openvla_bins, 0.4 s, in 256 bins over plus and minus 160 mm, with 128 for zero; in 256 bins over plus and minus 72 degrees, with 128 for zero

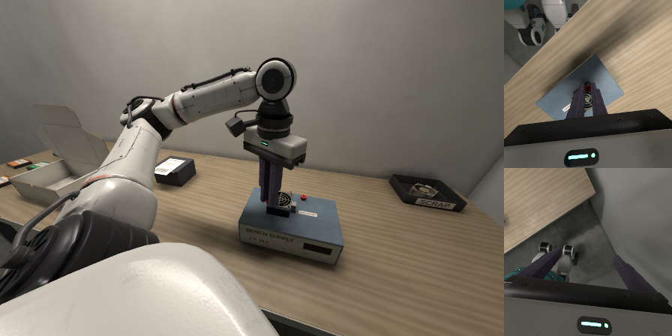R 448 161 -87, 0 86 50, 58 41 -70, 128. L 42 75 413, 0 86 51, -69 -37 62, 14. Base. Head 54 30. Camera 400, 0 -86 -50

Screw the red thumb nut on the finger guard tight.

128 128 128 128 128 128 255 128 128 128 128 191 165 0 128 128 128 128 128
